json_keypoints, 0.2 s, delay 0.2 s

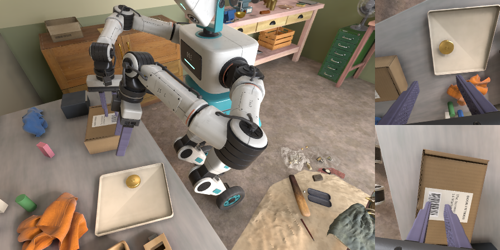R 494 -41 854, 13 -2 -99, 98 -13 13, 28. L 480 217 924, 39 -3 -92, 9 100 0, 80. Base. Camera 444 688 1374, -28 -68 -67, -92 39 -1
{"right": {"points": [478.1, -38.8, 973.2, 470.3, -37.8, 851.1, 517.4, -44.0, 857.5]}, "left": {"points": [433.5, 220.9, 1034.9, 484.5, 267.1, 924.6, 475.9, 167.4, 924.3]}, "base": [0.0, 0.0, 0.000]}

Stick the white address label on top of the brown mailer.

{"right": {"points": [502.1, -40.9, 951.9, 481.3, -38.2, 831.3, 528.9, -44.5, 832.5]}}
